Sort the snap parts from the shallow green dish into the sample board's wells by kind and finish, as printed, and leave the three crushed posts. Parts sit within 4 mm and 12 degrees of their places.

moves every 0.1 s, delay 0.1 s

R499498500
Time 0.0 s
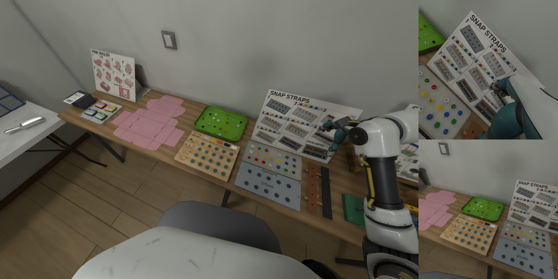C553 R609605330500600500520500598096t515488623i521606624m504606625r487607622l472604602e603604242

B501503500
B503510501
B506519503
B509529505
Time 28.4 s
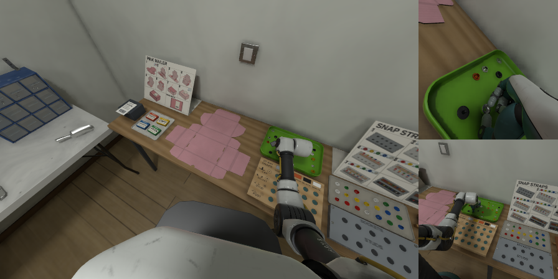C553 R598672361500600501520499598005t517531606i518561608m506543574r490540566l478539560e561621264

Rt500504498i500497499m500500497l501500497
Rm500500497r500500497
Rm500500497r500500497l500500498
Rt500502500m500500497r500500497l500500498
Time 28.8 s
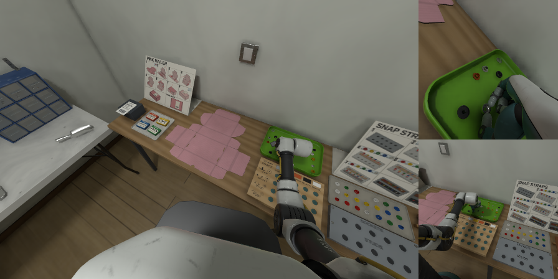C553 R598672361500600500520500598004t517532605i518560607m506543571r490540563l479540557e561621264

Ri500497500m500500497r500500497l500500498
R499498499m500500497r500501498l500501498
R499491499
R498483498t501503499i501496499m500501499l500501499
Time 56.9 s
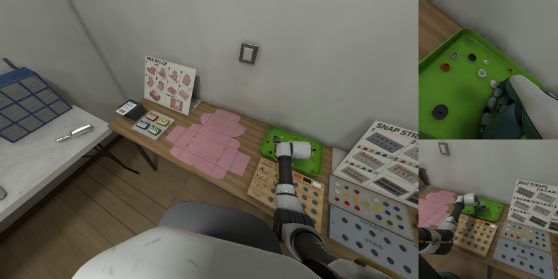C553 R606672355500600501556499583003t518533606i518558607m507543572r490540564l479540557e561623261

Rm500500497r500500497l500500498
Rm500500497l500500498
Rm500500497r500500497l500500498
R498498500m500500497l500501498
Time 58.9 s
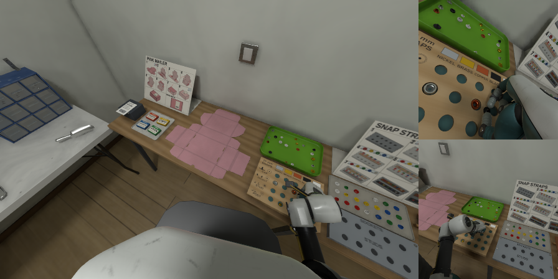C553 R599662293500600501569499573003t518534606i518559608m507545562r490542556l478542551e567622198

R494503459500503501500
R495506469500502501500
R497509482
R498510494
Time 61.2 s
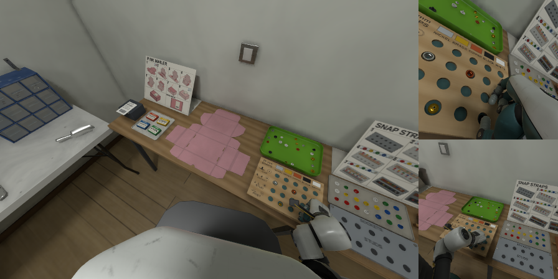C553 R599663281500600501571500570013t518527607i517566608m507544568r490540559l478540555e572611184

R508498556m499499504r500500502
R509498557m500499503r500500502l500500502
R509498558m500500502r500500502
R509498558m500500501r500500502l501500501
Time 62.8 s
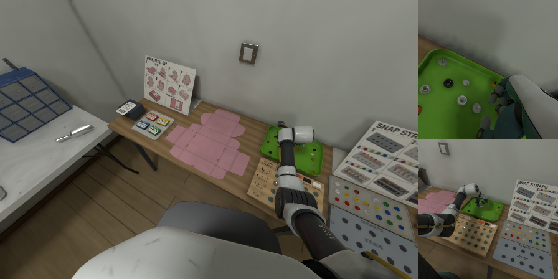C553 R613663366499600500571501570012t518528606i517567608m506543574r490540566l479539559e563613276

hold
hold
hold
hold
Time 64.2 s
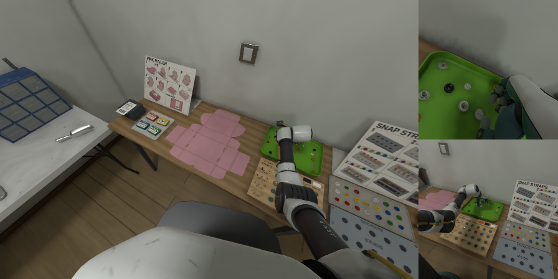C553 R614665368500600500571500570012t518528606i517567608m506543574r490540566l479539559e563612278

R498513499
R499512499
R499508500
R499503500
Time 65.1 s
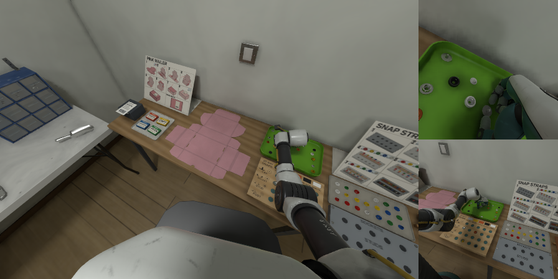C553 R614672368500600500571500570012t518528606i517566608m506543574r490540566l479539559e563611279

hold
Ri500495500
Rt500498500i500499500
Rt500500498i500497498m500500498r500501499l500500499
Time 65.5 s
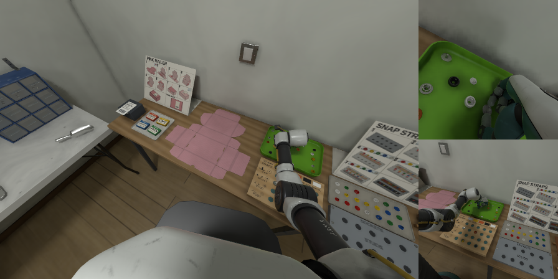C553 R614672368500600500571500570006t518532607i518562608m506543574r490540566l479539559e563611279

Rt500501498m500500497r500500497l500500497
Rt500504499i500496499m500500497
Rm500500497r500500497
Rm500500497r500500497l501500498
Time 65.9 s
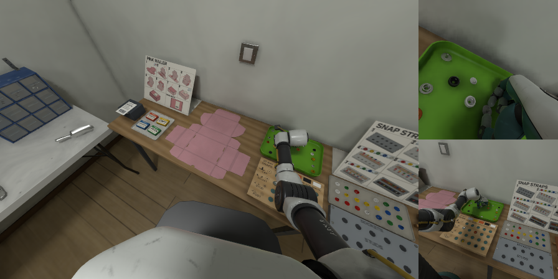C553 R614672368500600500571500570006t518531606i518561607m506543571r491540563l479539557e563611279

Rm500500497l501501498
R499498499m500500497r500501498l500501498
R499490499
R499481497
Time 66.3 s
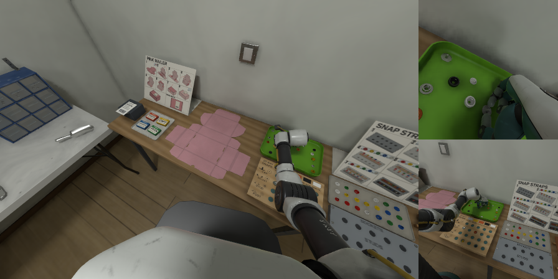C553 R614672368500600500571500570005t518532607i518561608m506543567r491540560l479540555e563611279

R501474487t500505498i501495498m500501498r499501498l500501498
R502475472
R504483457
R505492448500500500500i501494497m500501498r500501498l500501498
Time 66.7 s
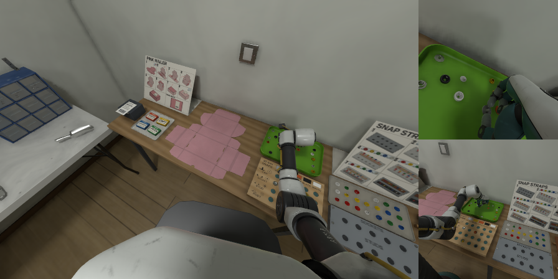C553 R615663361500600501571500570006t518532607i518561608m506544565r490542558l478541553e563616272

R507498444
R507499443
R506499443t500504498i501495498
R506499443m500499501r500500501l501499501
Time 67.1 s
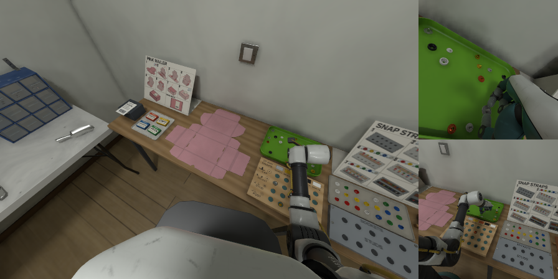C553 R618662338500600501571499570006t518532607i518560608m506545564r490542557l478542551e568624250

R507499442
R507499444
R506499445
R505499448
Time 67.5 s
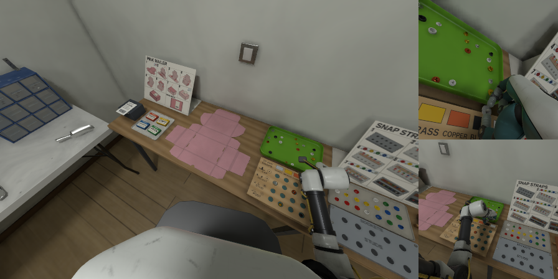C553 R621662315500600501571499570005t518532607i518560608m506544564r490542558l479541552e578624224

R504502457
R503505467
R502508481
R500509493
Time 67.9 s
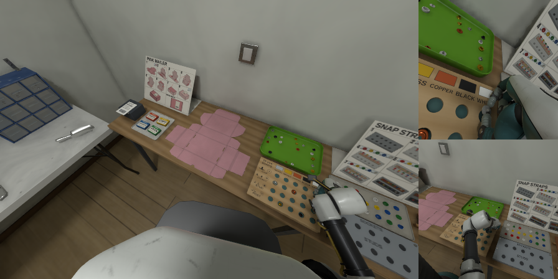C553 R622664299500600501571499570005t518532607i518560608m506544564r490542558l479541552e590612203

R499507499
hold
hold
hold
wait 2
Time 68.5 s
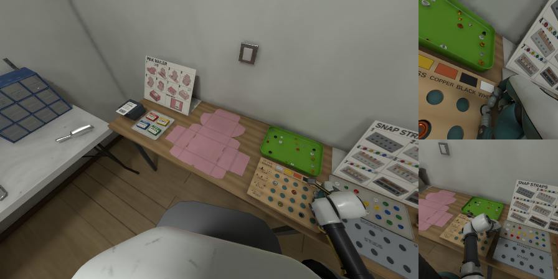C553 R623667298500600501571500570005t518532607i518560608m506544564r490542558l479541552e589611201

R500499502
hold
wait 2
R499500501t500503498i500496498m500500501
Rt500501499i500499499
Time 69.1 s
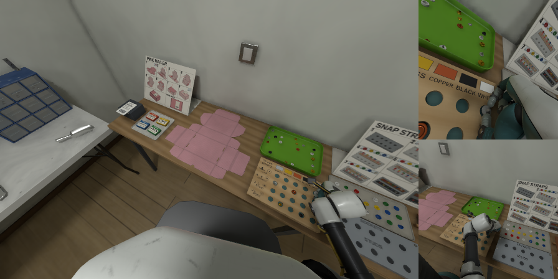C553 R623667298500600501571500570005t518532607i518560608m506544564r490542558l479541552e589612201

R499500500t500499500i500501500m500500499
R499498501t500496500i500503500m500500499
R499492503t500494502i500505500
R500486508t500497500i500505500m500500502r500500501l500500501
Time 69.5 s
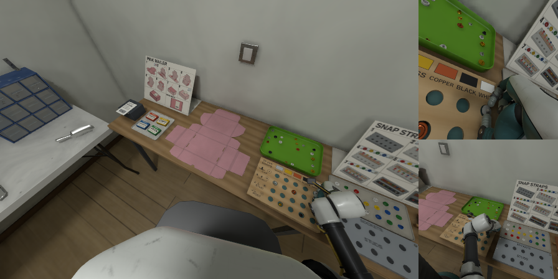C553 R623667298500600500571500570007t518531607i518561608m506544564r490542558l479541552e589612201

R502486521m500499505r500500503l500500503
R503491536m500499507r500499504l500499503
R503495548m500500506r500500504l500499503
R503498553m500500505r500500503
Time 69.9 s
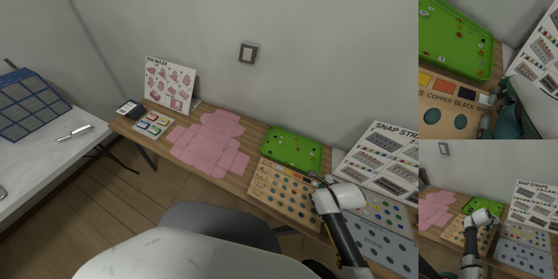C553 R624663306500600501571500570012t518527607i518566608m506543569r490542560l478541555e588616210

R503498554r500500502l500500502
R503498554m500500502r500500502
R503498553l500500502
R503498552r500500502
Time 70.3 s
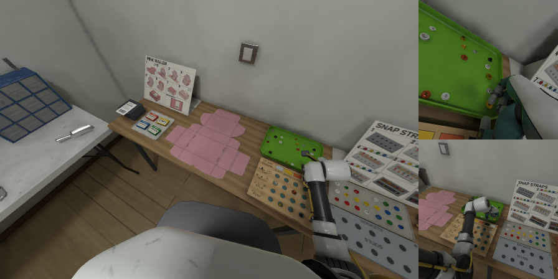C553 R625662327499600500571500570012t518528607i518566608m506543574r490542563l478540557e579623235

R504498552r500499501
R504498551r500499501
R503499545r500499501l501499501
R503501536
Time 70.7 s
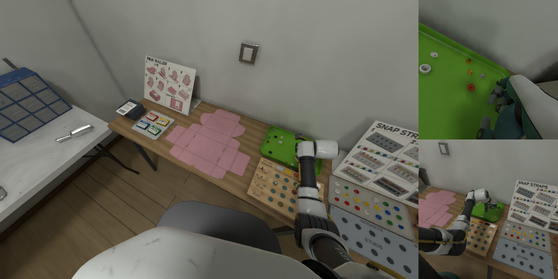C553 R627662349499600500571501570012t518528607i518566608m506543574r490541565l478540558e574619260

R502504525
R501505516
R500503507
hold
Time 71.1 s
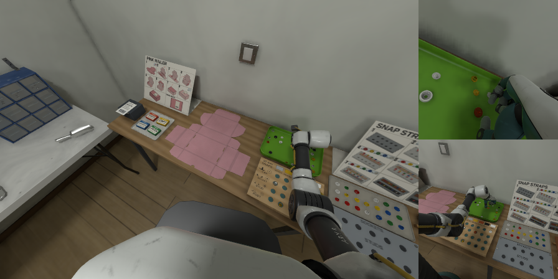C553 R628664361500600500571500570012t518528607i518566608m506543574r490540566l479539559e572612273

hold
hold
hold
hold
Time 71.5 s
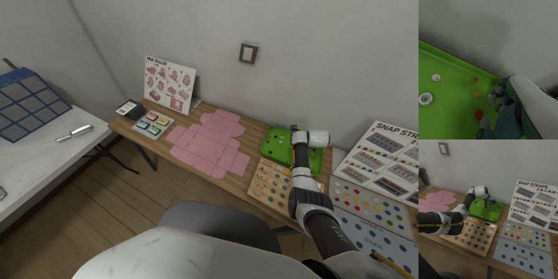C553 R628665361500600500571500570012t518528607i518566608m506543574r490540566l479539559e572612274

R499498498
hold
R499498498
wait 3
R499504499
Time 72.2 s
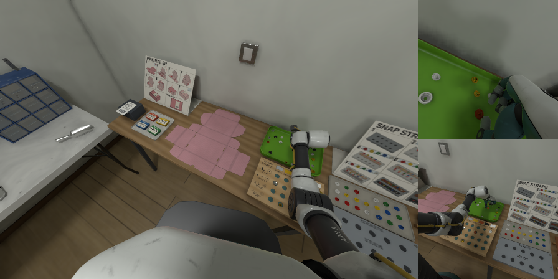C553 R628665361500600500571500570012t518528607i518566608m506543574r490540566l479539559e572612273

R499509499
R498513499
R498512500
R498510500
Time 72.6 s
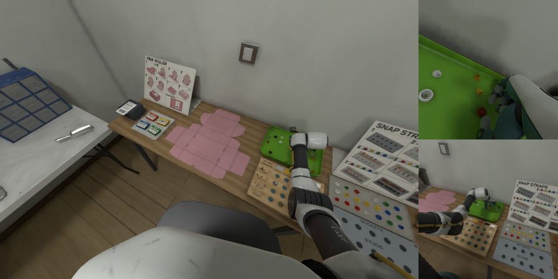C553 R628669361500600500571500570012t518528607i518566608m506543574r490540566l479539559e571612274

R499506500
hold
hold
Ri499500500
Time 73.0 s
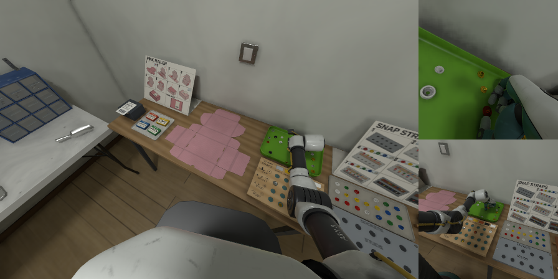C553 R628672361500600500571500570012t518528607i518566608m506543574r490540566l479539559e571611275

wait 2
Rt500505500i501495500
hold
Ri501495500
Rt500502500i500495500
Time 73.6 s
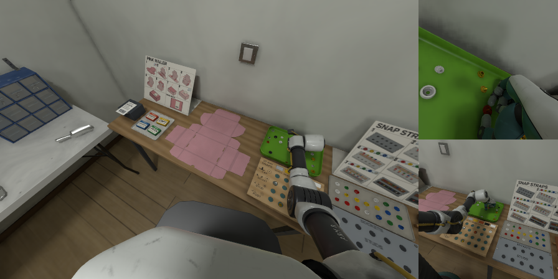C553 R628672361500600500571500570006t518531607i518562608m506543574r490540566l479539559e571611275

Rt500499499i500498499
Rt500501498i500497498m500500498r500500498l500500498
Rm500500497r500500497
Rt501504499i501496499m500500497l500500497
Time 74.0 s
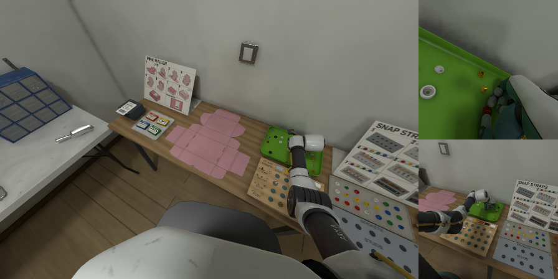C553 R628672361500600500571500570006t518531606i518560607m506543573r490540565l479539558e571611275

Rt500503499m500500497r500500497
Rt500503499m500500497r500500497l501501498
Rm500500497l501501498
R499497499m500500497r500501497l500501498
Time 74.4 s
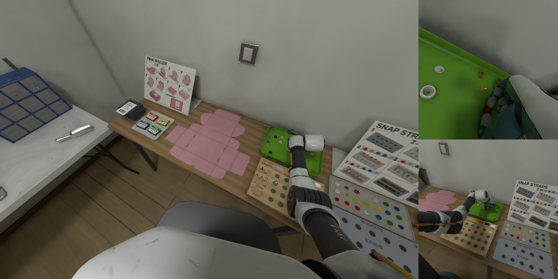C553 R628672361500600500571500570005t518532606i518560608m506544569r490540561l479540556e571611275

R499490499
R498481497
R494474488500498500500t500504498i501495498m500501499r499501499l500501499
R488475476500495500500
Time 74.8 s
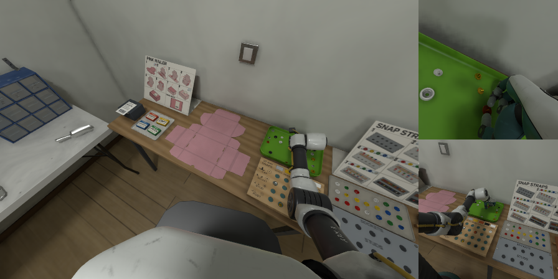C553 R628668360500600500571500570005t518532606i518560608m506544567r490541559l479540554e571612273

R482483462500492500500
R478492453500490500500i500494497m500500499r500501499
R475498449500489500500m500500498r500501498l500500499
R475498449500488500500
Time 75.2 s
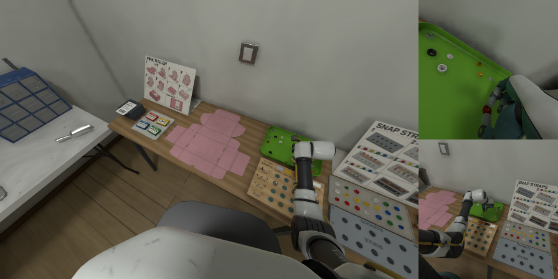C553 R621662345500600501563499578005t518532606i518560608m506544566r490542558l478541553e572621256

R475499450499488501500
R476499450499489501500
R476500451500489500500
R478500454500490500500
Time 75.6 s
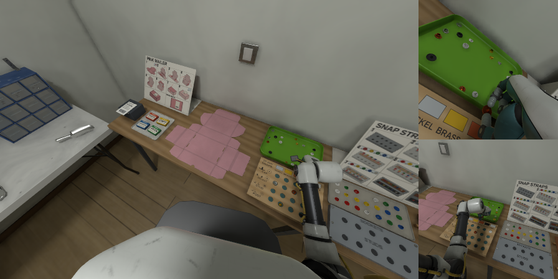C553 R611662324501600500550499587005t518532607i518560608m506544564r490543557l478541552e574626230

R481502462500491501500m500500501r500500501
R485505470499493501500
R490509482
R496510493500498500500
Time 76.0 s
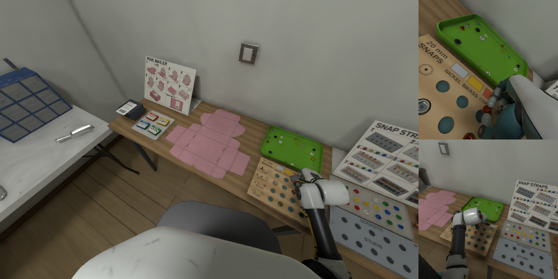C553 R604664310500600500539500592005t518532607i518560608m506544565r490543558l478541552e577622210

R498507500
hold
hold
R500499500
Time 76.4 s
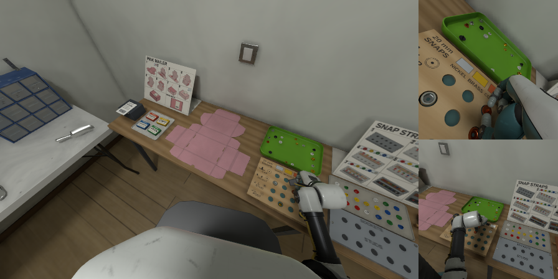C553 R603667309500600501538499592005t518532607i518560608m506544565r490543558l478541552e576622208

hold
Rt500502500i501497499
R500500500t501500500i500499500
R501500501t500498500i500502500
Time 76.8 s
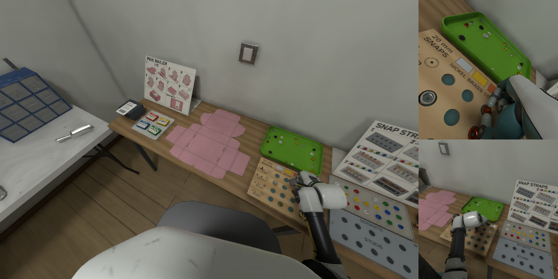C553 R603667309500600501538499592005t518532607i518560608m506544565r490543558l478541552e576622208

Rt500495501i499505500
R500495502500501500500t499494500i499507500m500500502r500500502l500500502
R499488504t499497500i499505500m500499505l501499504
R500485515500504500500i500502499m500499507r500497504l500499503
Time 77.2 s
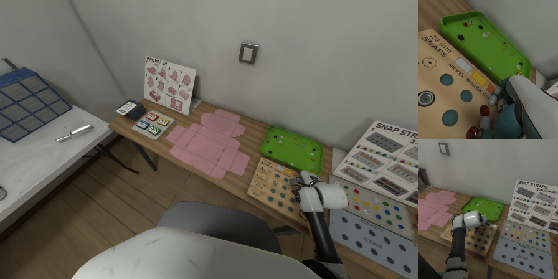C553 R604666309500600500539500592013t518527607i517566608m506544566r490542559l478541553e577622208

R501489531500508500500t500501499m500500506r500498504l501498503
R501494544500511500500m500500504r500500503l501498503
R501497552500513500500r500501503
R501498555500514500500m500500502r500500502l500500502
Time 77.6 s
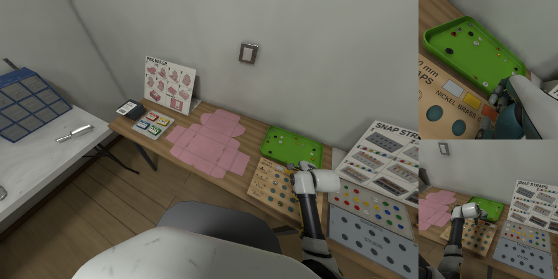C553 R605662322500600501549499587013t517527606i517566607m506544573r490541563l479539558e571626222

R501498556500514500500m500500501r500500502
R501498554499514499500r500499501l500500501
R501498554500515499500r500499501
R501498554500515499500
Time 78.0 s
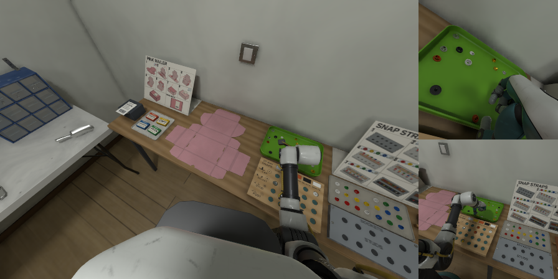C553 R606662344499600500566501575013t517527606i517567607m506544574r490541565l478539559e561627249

R502498553500514499500
R502499549501513499500
R502500542501512499500
R501502531501509499500
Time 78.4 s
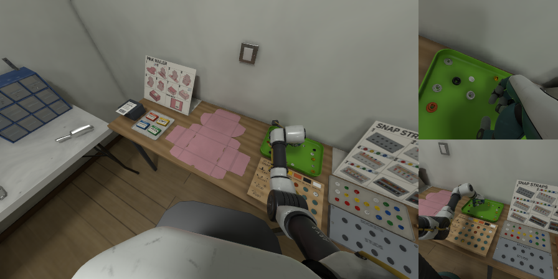C553 R606663365499600500579501561013t517527606i517567607m506544574r490540566l478539559e557617273

R501504522501506499500
R500506511500504500500
R499502504
hold
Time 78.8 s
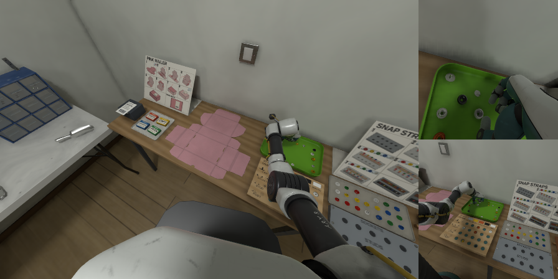C553 R607665374499600500584501554013t517527606i517567607m506544574r490540566l478539559e557607285

R499498499
hold
R499499499
R499504499
R498509499
